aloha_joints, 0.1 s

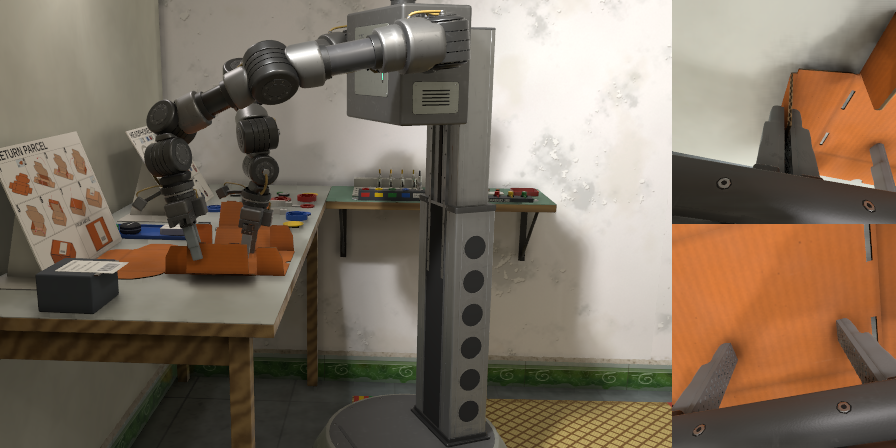R joints 78 -13 -120 77 -66 -15 25, 462 30 16, 16 -7 -99, -37 -93 0, 91. L joints 84 -2 -135 38 -69 35 -68, 603 187 68, -23 10 -97, -37 -93 -1, 3. Torso joints 815. Base. Camera 817 1665 459, -33 -92 -22, -94 33 0
[1.460, -0.033, -2.352, 0.656, -1.213, 0.612, -1.192, 0.02, 1.362, -0.233, -2.086, 1.343, -1.155, -0.255, 0.432, 0.83, 0.815, 0.000, 0.000, 0.000]

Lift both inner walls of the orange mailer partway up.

[1.465, -0.039, -2.357, 0.666, -1.197, 0.627, -1.176, 0.00, 1.337, -0.249, -2.107, 1.290, -1.145, -0.240, 0.404, 0.83, 0.812, 0.000, 0.000, 0.000]
